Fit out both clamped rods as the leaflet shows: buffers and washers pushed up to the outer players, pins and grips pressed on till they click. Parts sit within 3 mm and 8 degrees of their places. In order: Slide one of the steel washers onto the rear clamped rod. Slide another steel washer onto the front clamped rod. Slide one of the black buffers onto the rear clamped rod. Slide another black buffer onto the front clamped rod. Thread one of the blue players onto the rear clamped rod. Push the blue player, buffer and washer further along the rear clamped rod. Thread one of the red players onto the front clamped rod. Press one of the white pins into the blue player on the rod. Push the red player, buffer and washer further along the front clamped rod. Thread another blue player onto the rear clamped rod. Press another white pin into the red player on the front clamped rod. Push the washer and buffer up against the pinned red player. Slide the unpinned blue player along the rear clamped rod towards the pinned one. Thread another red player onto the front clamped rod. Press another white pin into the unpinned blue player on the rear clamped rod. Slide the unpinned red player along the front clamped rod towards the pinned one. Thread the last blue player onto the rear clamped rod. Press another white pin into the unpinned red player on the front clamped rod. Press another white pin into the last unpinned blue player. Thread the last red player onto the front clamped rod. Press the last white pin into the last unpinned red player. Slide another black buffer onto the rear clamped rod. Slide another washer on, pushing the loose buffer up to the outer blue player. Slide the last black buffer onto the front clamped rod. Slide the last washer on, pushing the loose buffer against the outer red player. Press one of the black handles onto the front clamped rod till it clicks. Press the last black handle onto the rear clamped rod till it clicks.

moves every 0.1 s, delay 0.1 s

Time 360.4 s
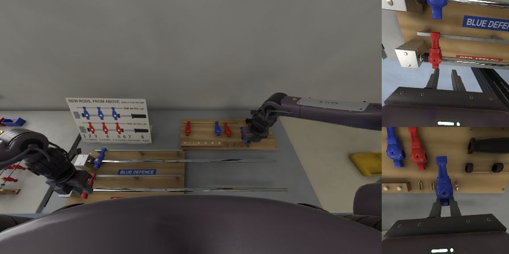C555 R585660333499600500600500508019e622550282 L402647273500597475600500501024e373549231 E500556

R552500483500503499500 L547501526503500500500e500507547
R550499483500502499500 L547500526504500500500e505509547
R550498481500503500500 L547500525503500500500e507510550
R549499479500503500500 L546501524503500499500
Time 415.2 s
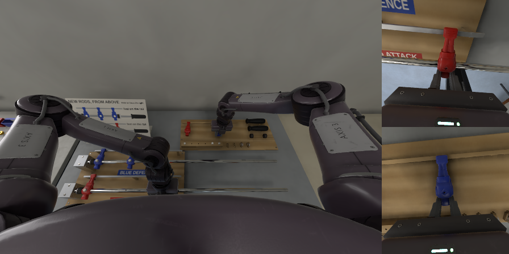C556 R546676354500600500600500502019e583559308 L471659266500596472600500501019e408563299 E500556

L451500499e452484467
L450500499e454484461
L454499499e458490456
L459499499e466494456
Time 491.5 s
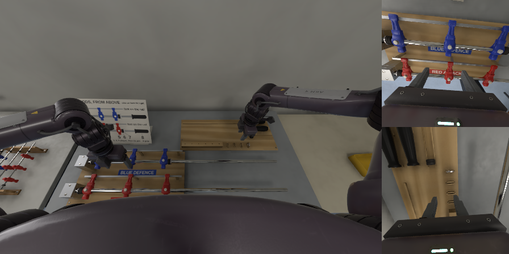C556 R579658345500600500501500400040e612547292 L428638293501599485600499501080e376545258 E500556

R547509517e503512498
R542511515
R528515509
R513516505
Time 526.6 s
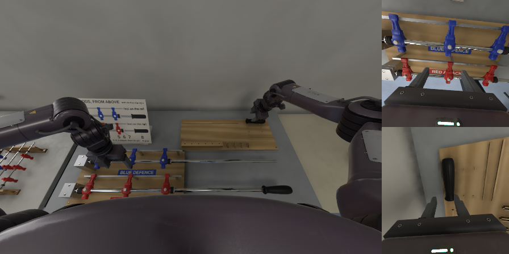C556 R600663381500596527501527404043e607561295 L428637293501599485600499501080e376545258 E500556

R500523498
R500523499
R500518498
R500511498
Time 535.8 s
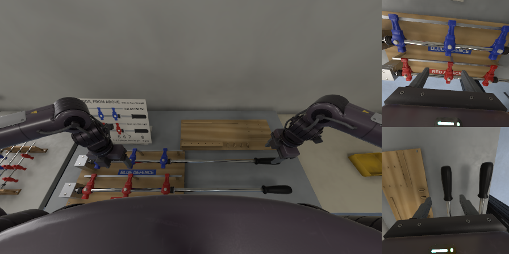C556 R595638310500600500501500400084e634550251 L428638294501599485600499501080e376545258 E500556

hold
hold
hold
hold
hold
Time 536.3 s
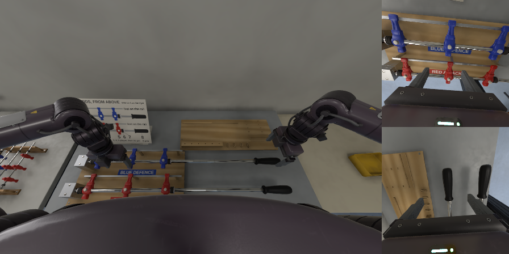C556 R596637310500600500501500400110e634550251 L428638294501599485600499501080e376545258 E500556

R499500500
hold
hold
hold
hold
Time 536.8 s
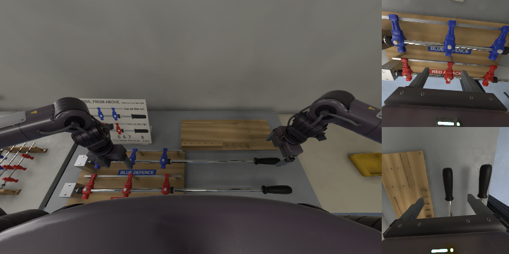C556 R595637310500600500501500400110e634550251 L428638294501599485600499501080e376545258 E500556

hold
hold
hold
hold
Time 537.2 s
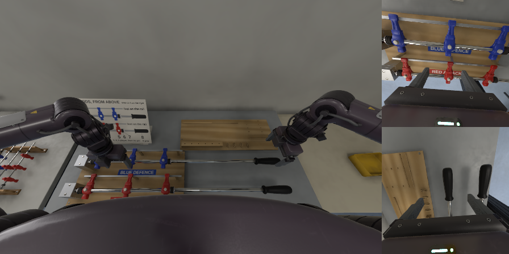C556 R595637310500600500501500400110e634550251 L428638294501599485600499501080e376545258 E500556

hold
hold
hold
hold
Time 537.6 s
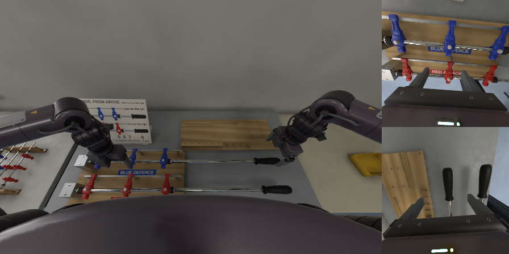C556 R595637310500600500501500400110e634550251 L428638294501599485600499501080e376545258 E500556

done
